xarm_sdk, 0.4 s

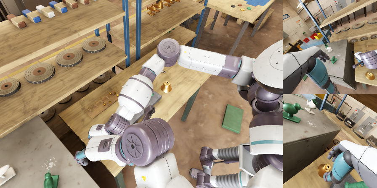R 777 224 70, 0 0 -100, 100 -1 0, 53, tips 22 21 153, 33 95 155, 9 94 154. L 593 398 437, 0 -1 -100, -97 -24 0, 119, tips 21 14 152, 30 -130 154, 6 -130 154. Base. Camera 445 544 992, 20 -61 -77, -94 -34 3
right.set_servo_cartesian([777.2, 224.1, 70.0, 180.0, -0.1, 89.4])
right.set_gripper_position(380)
right.move_thumb(21.9, 20.8, 153.2)
right.move_index(33.4, 94.5, 154.5)
right.move_middle(8.9, 94.3, 154.3)
left.set_servo_cartesian([593.2, 398.5, 437.2, -179.9, -0.5, -75.9])
left.set_gripper_position(850)
left.move_thumb(21.5, 13.7, 151.9)
left.move_index(29.9, -129.6, 153.6)
left.move_middle(5.8, -130.1, 154.5)
base.move(0.0, 0.0, 0.0)

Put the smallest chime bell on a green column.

right.set_servo_cartesian([777.8, 224.1, 37.8, 179.9, -0.1, 89.4])
right.set_gripper_position(294)
right.move_thumb(21.1, 26.5, 153.2)
right.move_index(33.4, 86.9, 154.5)
right.move_middle(8.9, 86.6, 154.3)
left.set_servo_cartesian([593.5, 398.6, 437.2, -179.9, -0.5, -75.9])
